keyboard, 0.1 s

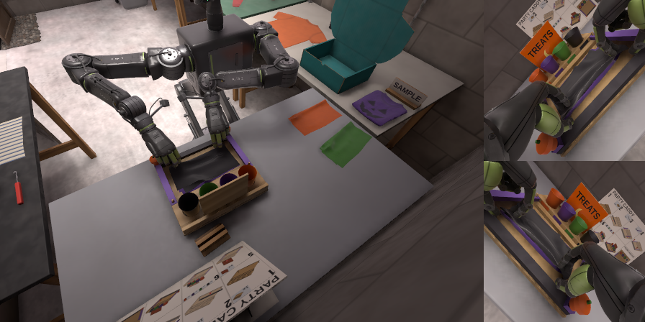R -248 673 452, 7 99 -13, 73 -14 -67, 20, tips 15 29 124, 23 64 125, 6 65 125, -10 40 66, -22 39 59. L -91 675 545, 7 99 -12, -25 13 96, 23, tips 15 -28 124, 23 -65 125, 6 -66 125, -10 -40 66, -21 -39 59. Base. Camera 725, 1 83 56, 100 -1 0

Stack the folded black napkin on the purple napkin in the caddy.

R> a1 r2 w3 L> a2 r2 w2 x1
